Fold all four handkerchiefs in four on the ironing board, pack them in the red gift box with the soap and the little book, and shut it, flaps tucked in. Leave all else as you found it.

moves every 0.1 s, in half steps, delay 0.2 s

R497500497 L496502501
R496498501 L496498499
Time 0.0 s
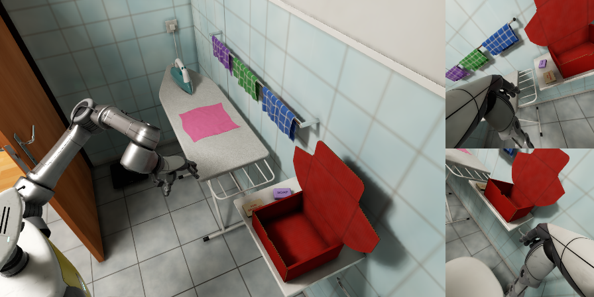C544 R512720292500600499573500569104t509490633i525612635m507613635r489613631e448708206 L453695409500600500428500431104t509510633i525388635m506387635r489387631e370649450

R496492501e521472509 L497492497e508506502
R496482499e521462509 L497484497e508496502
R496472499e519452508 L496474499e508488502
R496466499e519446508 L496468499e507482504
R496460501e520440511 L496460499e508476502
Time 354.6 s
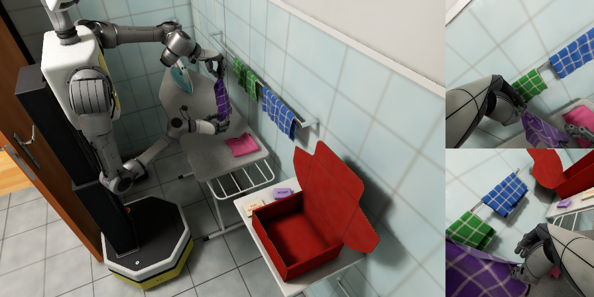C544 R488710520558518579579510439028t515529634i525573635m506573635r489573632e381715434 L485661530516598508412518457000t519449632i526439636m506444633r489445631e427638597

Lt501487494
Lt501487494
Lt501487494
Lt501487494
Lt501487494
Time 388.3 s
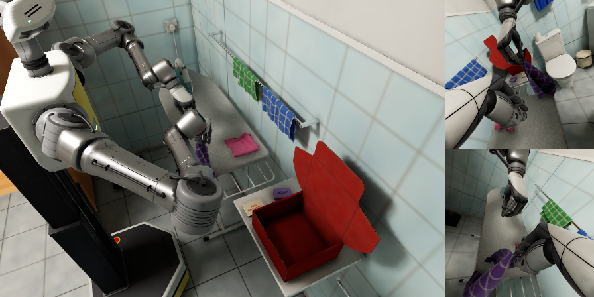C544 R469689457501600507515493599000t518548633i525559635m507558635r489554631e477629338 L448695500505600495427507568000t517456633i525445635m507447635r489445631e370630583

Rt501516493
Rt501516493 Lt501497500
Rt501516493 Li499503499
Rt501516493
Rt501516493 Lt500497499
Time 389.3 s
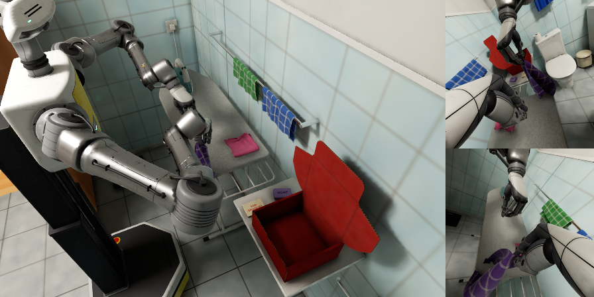C544 R469689457501600507515493599000t518548633i525559635m507558635r489554631e477629338 L448695500505600495427507568000t518456634i525445635m506446635r489445631e370630583

Rt501516493 Lt500497499
Rt501516493 L499502496500498500500t500497499
R499500498t501516493 Lt500497499
R500496498500502500500t501516493 L499502498496496499500
R500492500t501516493 L500502500494494499500
R500490500500504500500t501516493 L501502504490490500500i499502499
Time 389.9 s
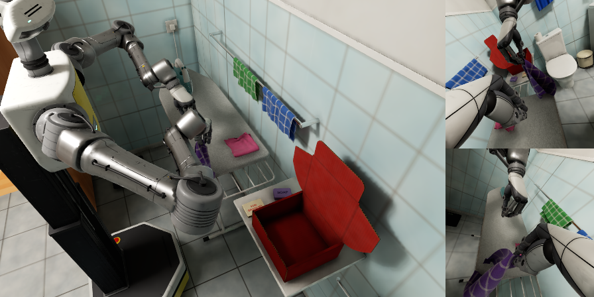C544 R469689457501600507516493598000t518548633i525559635m507558635r489554631e477629339 L449695500506600494426508566000t518456634i525445635m506446635r489445631e369631583

R502488500t501516493 L501504504486486499500t500501500i500499500m500497500r500498500
R503484503502504500500t501516493 L503504507484484498500t499503500i500495500m501494500r500495500
R505480503502506499500t501516493 L503506507482480498500t499504501i500495500m501493501r500494500
R505478503500506498500t501516493 L504508507478478497500
R505478505500506500500t501516493 L504508507476476496500t500503500i500497500m500497500r500497500
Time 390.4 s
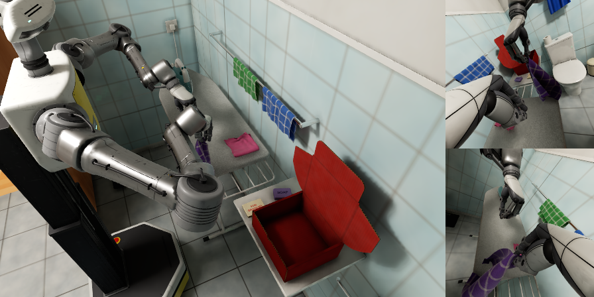C544 R470686458501600508519492598000t518548633i525559635m507558635r489554631e478627340 L450695502508598483419516556000t517458634i525442635m507442635r489441631e362636584

R506478508500506500500t501516493 L506508508476476496500t500502500i500497500m500498500r500497500
R509478506500508500500t501516493 L506510508476476496500t500502500
R509478506500508500500t501516493 L507510506477474495500t500502500i500498500m500498500r500498500
R507480506502506500500t501516493 L505508505477474495500
R507480506502506499500t501516493 L505510503476474496500t500502500i500498500m500498500r500498500
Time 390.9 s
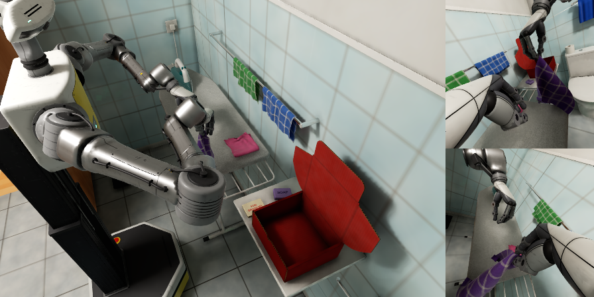C544 R472680461502600507525492596000t518548633i525559635m507558635r489554631e480624342 L452697505516592465410528533008t517462634i525437635m507437635r489436631e350650582

R509480506500508498500t501516493 L505510503474476496500
R508482508500508500500t501516493 L507510504474476496500t500502500i500498500m500498500r500498500
R508484508500506500500t501516493 L507510504476474496500t500502500i500498500
R508484508500506500500t501516493 L508510502476474496500t500503500i500498500m500497500r500498500
R509484506500506500500t501516493 L506510501476474496500
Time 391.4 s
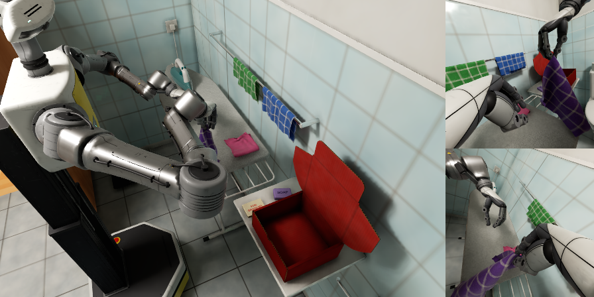C544 R474674463503600508531492595000t518548633i525559635m507558635r489554631e481622345 L455698507529582450407535504014t516464634i525435635m507435635r489433631e338668573

R509486506502508499500t501516493 L506510501476474496500t500502500i500498500m500498500r500498500
R510486509502508499500t501516493 L508510500477474495500
R510488509500508500500t501516493 L508512500477476495500t500501500i500498500m500499500
R510488509500512500500t501516493 L508512500476476496500t500501500r500499500
R510490511502516499500t501516493 L508510500476474496500t500501500i500499500m500499500e485558431
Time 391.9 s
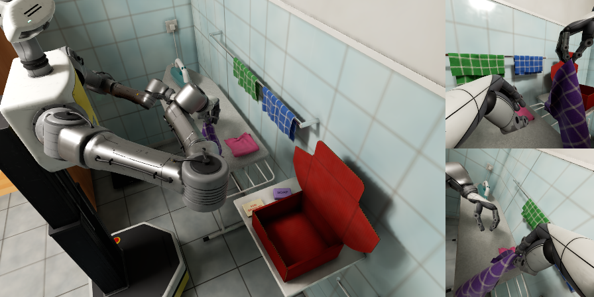C544 R477670466503600508537491592000t518548633i525559635m507558635r489554631e483620348 L458700508544568442410536474019t516467634i525432635m507432635r489431631e329687556

R510490509502516499500t501516493 L509510498476474496500t500501500
R510490509500516500500t501516493 L510512494476474496500t500501500i500499500m500499500r500499500
R512488511500516500500t501516493 L510512494476474496500t500501500
R512488511500516498500t501516493e514498544 L510512494476474496500t500501500i500499500m500499500r500499500
R512490511500516498500t501516493e514496546 L510510492476476496500t500501500
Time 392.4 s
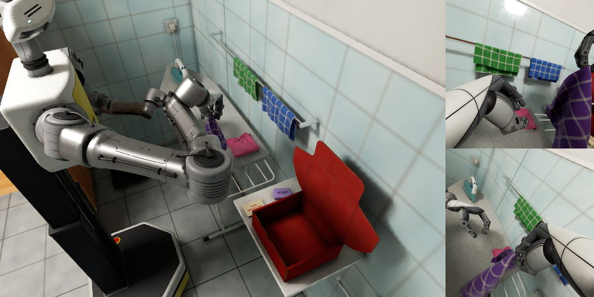C544 R481667470504600508551491586000t518548633i525559635m507558635r489554631e485621354 L461702509561552440422528445022t515469634i525430635m507430635r489430631e324703533

R512492511500518498500t501516493 L512510491476476496500t500501500i500499500m500499500r500499500
R512492511500516500500t501516493 L512512493476474496500t500501500
R514492511500516500500t501516493 L512512491476474496500t500501500i500499500m500499500r500499500
R514492509500516498500t501516493 L511512488474474496500t500501500r500499500
R514492511500516498500t501516493 L513510489476474496500t500501500i500499500m500499500r500499500
